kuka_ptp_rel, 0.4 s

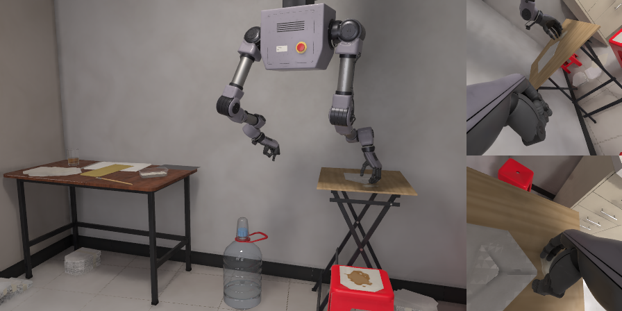R joints -3 -5 75 -18 -74 104, 352 -262 845, 7 41 -91, -14 -90 -42, 46, tips 15 17 124, 23 76 125, 5 81 126, -13 77 122, -34 77 109. L joints -28 14 106 54 -45 -85, 300 242 904, 33 2 -94, -46 88 -15, 0, tips 21 -44 80, 20 -45 124, 5 -44 75, -11 -40 66, -27 -37 60. Torso joints 699. Base. Camera -1640 -644 1279, 85 50 -17, 51 -86 0

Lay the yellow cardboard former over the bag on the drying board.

R: PTP_REL {A1 -3.44, A2 7.73, A3 12.90, A4 18.12, A5 -7.16, A6 -4.21}
R: GRIP(44.5)
R: SET_middle({middle_x 0.0, middle_y -2.0, middle_z -0.4})
